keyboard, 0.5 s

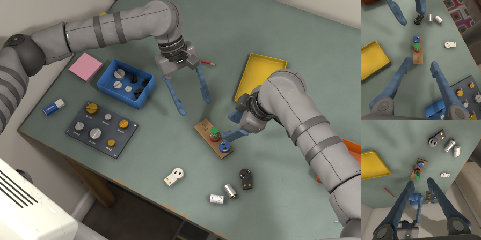R 7 1099 554, -42 89 16, -37 -1 -93, 38. L -90 1130 645, 22 87 -45, -89 0 -45, 57. Camera 1238, -10 88 46, 99 11 0

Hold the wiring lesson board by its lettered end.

R> a7 f15 w5 i1 e7 j2 L> d4 f14 s4 k2 q4 l1
